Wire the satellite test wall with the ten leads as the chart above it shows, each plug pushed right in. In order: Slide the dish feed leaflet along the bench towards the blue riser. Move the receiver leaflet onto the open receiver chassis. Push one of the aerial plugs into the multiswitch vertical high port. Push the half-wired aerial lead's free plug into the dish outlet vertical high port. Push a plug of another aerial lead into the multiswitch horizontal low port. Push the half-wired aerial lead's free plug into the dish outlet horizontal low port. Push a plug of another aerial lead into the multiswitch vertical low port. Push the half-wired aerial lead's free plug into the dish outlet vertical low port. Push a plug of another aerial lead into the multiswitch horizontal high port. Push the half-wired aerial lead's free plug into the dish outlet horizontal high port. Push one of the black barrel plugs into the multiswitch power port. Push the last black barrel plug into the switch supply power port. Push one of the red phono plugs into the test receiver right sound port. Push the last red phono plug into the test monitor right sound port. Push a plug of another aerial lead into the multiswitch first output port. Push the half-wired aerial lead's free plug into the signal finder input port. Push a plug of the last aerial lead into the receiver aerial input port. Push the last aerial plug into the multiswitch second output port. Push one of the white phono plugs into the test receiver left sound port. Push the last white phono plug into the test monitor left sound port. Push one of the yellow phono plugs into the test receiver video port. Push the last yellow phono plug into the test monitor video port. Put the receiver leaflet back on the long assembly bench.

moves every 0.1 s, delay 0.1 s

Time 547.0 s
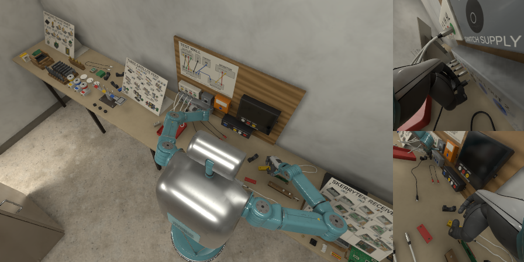C557 R608811384474597501502500600010t518529606i518565608m506543574e641748292 L500844512503593538578521442000t519465607i519445608m507455563e468771439

L501501502
L503501503
L503501503
L503500503
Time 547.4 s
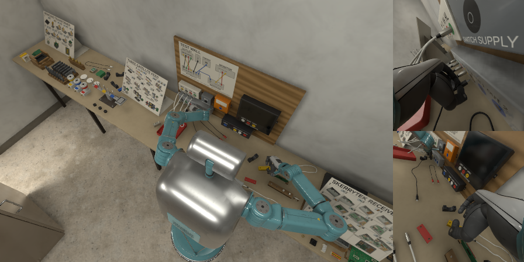C557 R608811384474597501502500600010t518529606i518565608m506543574e641748292 L500845513503593538578521442000t519465607i519445608m507455563e469772439

L502500504
L503499505
L504499505
L505498504499501500500t501490495i502511493
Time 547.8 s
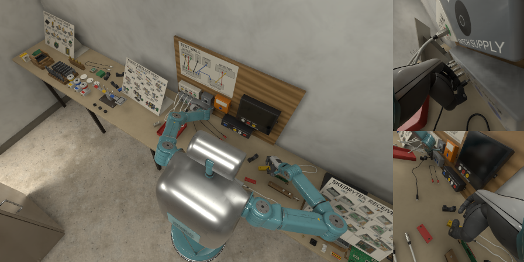C557 R608811384474597501502500600010t518529606i518565608m506543574e641748292 L501845515503593538579521442000t519465607i519445608m507455563e471772439

L504498503t501488494i502512492
L504499502t502486493i503514490
L505499501500501500500t502485492i502516488
Lt503483490i503518487
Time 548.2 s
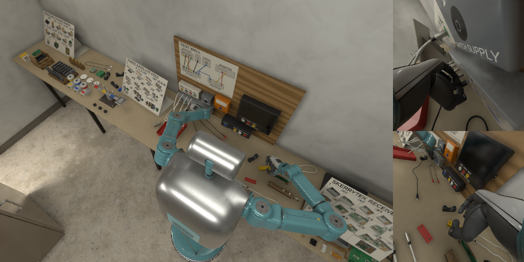C557 R608811384474597501502500600010t518529606i518565608m506543574e641748292 L501844516503593537578521441000t518465607i519444608m507455563e472772439

L503500501t503481489i504519486
L503500501
L504499501
L505499502
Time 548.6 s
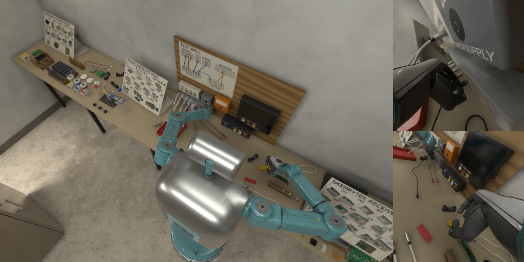C557 R608811384474597501502500600010t518529606i518565608m506543574e641748292 L502844516503593537578521441000t518464606i519444608m507455563e472772439

L507499503501500499500
L508498503
L509498504
L509498505500501500500
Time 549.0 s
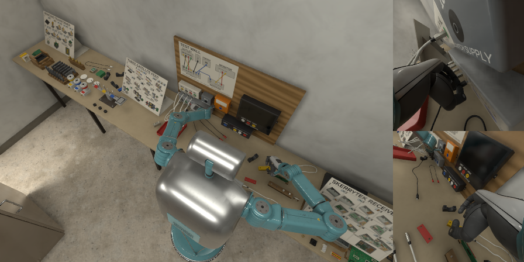C557 R608811384474597501502500600010t518529606i518565608m506543574e641748292 L502844516503593538579521442000t517464606i519444608m507455563e473772439

L509498505
L509497504
hold
L507499502
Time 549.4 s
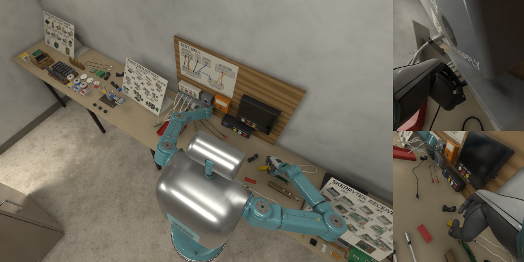C557 R608811384474597501502500600010t518529606i518565608m506543574e641748292 L503844517503593537579521442000t516464606i519444609m507455563e475772439

L506499502
hold
hold
L507499502
L507499503
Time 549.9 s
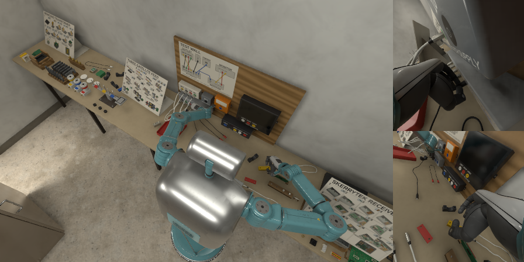C557 R608811384474597501502500600010t518529606i518565608m506543574e641748292 L503844517503593538579521442000t516464606i519444609m507455563e475772438

L507499504
L507498505
hold
L506498504t504481488i504519486
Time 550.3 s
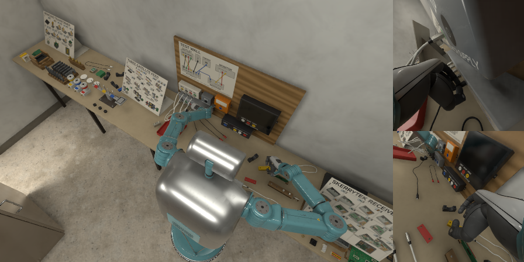C557 R608811384474597501502500600010t518529606i518565608m506543574e641748292 L503844517503593537579521442000t516464606i519444609m507455563e476773438

L504498502
L502498500t503486491i503515490
L501498498t501495497i501506497
L500498497t500501500i500499500
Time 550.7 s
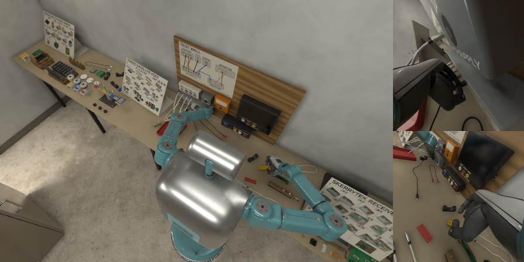C557 R608811384474597501502500600010t518529606i518565608m506543574e641748292 L503844517503593538578521442000t516464606i519444609m507455563e475772439

hold
L500498498t499502500i500498499
L499495495t500503501i500498499
L497491491500501500500t500506501i499493499m500501502
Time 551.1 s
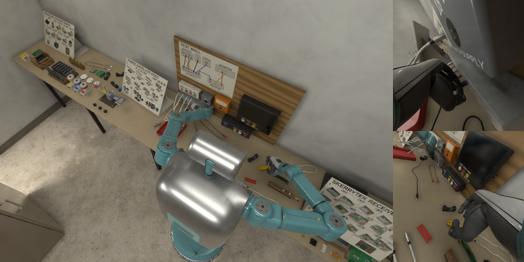C557 R608811384474597501502500600010t518529606i518565608m506543574e641748292 L503843516504593538578521441002t516465606i518442609m507455563e473772439

L498486483500502500500t501506500i499493500m500501505e476488506
L499482473500504500500t501503500m500501506e470485506
L502479463500507500500t501501499m499500506
L505479455499510500500i500500499m499500506
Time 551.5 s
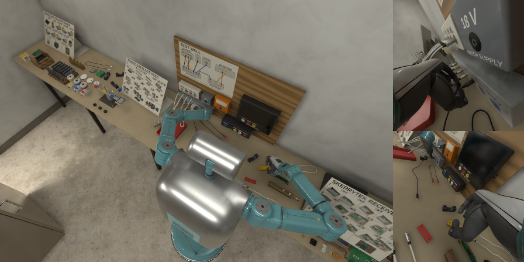C557 R608811384474597501502500600010t518529606i518565608m506543574e641748292 L502838509505592538576521439011t517471607i518435608m507456567e463768441

L510483451499515499500m500501505
L516488450499520498500
L523495449499526497500m500500502e478493497
L528502449498531496500e482495497
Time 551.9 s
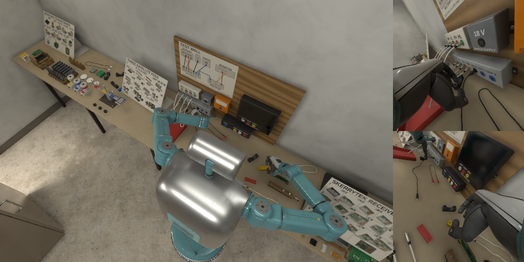C557 R608811384474597501502500600010t518529606i518565608m506543574e641748292 L507830488514592535561520424010t517471606i518435608m506457573e450764440

L532506449496535496500e484497496
L534508449495537496500e487499496
L535508449495537496500e491500497
L535509449495537496500e496501498
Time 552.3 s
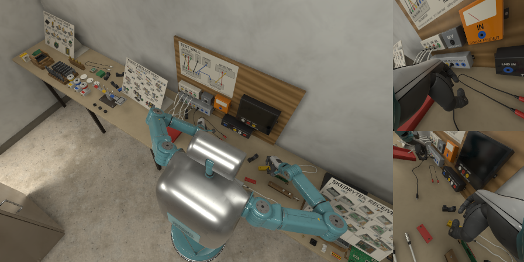C557 R608811384474597501502500600010t518529606i518565608m506543574e641748292 L521832466533592520519514403010t517471606i518435608m506456574e443762439

L535509449495537496500e501500500
L536509448494537497500e508500503
L536510449494537498500e516500505
L535511451494536499500
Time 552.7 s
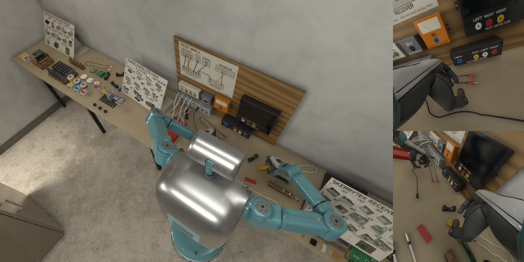C557 R608811384474597501502500600010t518529606i518565608m506543574e641748292 L536835443541591492466507406011t517471606i518435608m506456574e444763439

L530514457494532500500
L524517465495525500500
L516516478497516500500
L507513490499508500500
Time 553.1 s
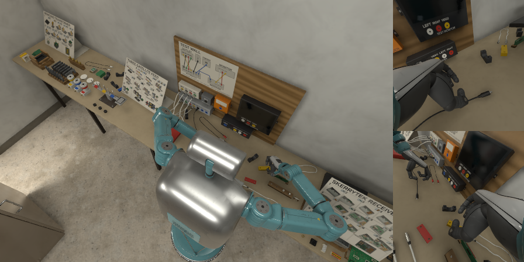C557 R608811384474597501502500600010t518529606i518565608m506543574e641748292 L549842423531589467426500432010t517471606i518435608m506456574e457764442

L502507497
hold
hold
hold
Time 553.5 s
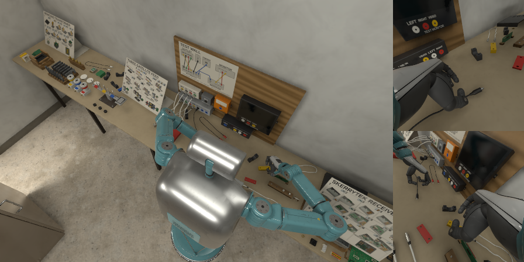C557 R608811384474597501502500600010t518529606i518565608m506543574e641748292 L551845421529589465424500435010t517471606i518435608m506456574e458766441

hold
hold
L500500501
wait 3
L502505495
L505510489e508509498
L508516484500499500500
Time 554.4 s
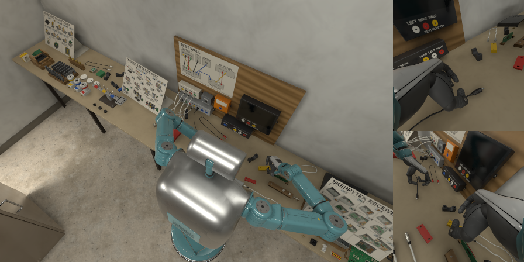C557 R608811384474597501502500600010t518529606i518565608m506543574e641748292 L551845421529589465424500435010t517471606i518435608m506456574e458766441

L510519481
L507518486
L503516492t500498500i500503500
L502513497t500495500i500505500
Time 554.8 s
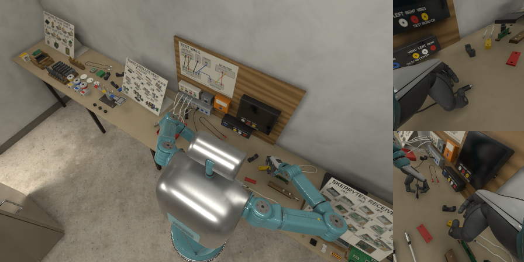C557 R608811384474597501502500600010t518529606i518565608m506543574e641748292 L554854414530589465424500435010t517471606i518435608m506456574e463775438

L501510499
L500506500i500505500
L500503500i500505500
Lt500499500i500505500
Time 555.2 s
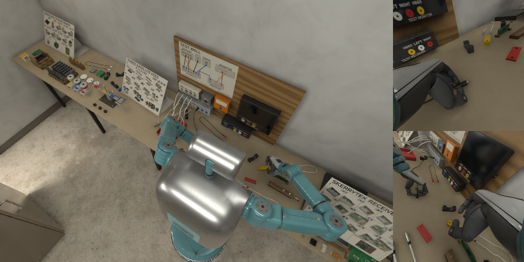C557 R608811384474597501502500600010t518529606i518565608m506543574e641748292 L555857413530589465424500435004t517467606i518440608m506456574e464777436

Li501505500
Lt501495498i501505497m500500499
Lt501488493i502511492m500500497
Lt502482489i503515488
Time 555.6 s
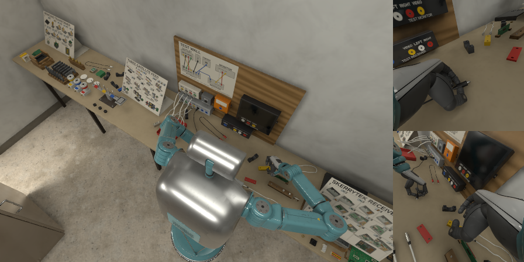C557 R608811384474597501502500600010t518529606i518565608m506543574e641748292 L555857413530589465424500435001t518466606i519444607m506456574e464777436

Li503515490m500500497
Lt502482490i504517490m500500497
Lm500500497
Lm500500497
